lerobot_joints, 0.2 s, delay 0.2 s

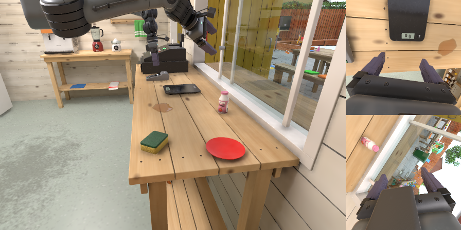R joints 3 70 6 106 -45 -16 -43, 584 -467 1233, 82 14 -55, 36 62 70, 94. L joints 84 16 -96 87 -70 -6 -43, 501 -1 1071, 8 -18 -98, -40 -91 14, 94. Torso joints 595. Base. Camera 94 -1193 1312, 36 83 -43, 92 -40 -1
{"right_j1.pos": 3.3, "right_j2.pos": 70.3, "right_j3.pos": 5.6, "right_j4.pos": 106.4, "right_j5.pos": -45.5, "right_j6.pos": -15.5, "right_j7.pos": -42.8, "right_grip.pos": 100, "left_j1.pos": 83.6, "left_j2.pos": 16.1, "left_j3.pos": -96.5, "left_j4.pos": 87.3, "left_j5.pos": -70.0, "left_j6.pos": -6.3, "left_j7.pos": -43.3, "left_grip.pos": 100, "t1.pos": 594.8, "forward.pos": 0.0, "left.pos": 0.0, "turn_left.pos": 0.0}

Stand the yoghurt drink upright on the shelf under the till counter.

{"right_j1.pos": 10.0, "right_j2.pos": 52.2, "right_j3.pos": 4.3, "right_j4.pos": 95.3, "right_j5.pos": -36.4, "right_j6.pos": -25.8, "right_j7.pos": -22.6, "right_grip.pos": 100, "left_j1.pos": 83.6, "left_j2.pos": 16.1, "left_j3.pos": -96.5, "left_j4.pos": 87.3, "left_j5.pos": -70.0, "left_j6.pos": -6.3, "left_j7.pos": -43.4, "left_grip.pos": 100, "t1.pos": 594.9, "forward.pos": 0.0, "left.pos": 0.0, "turn_left.pos": 0.0}
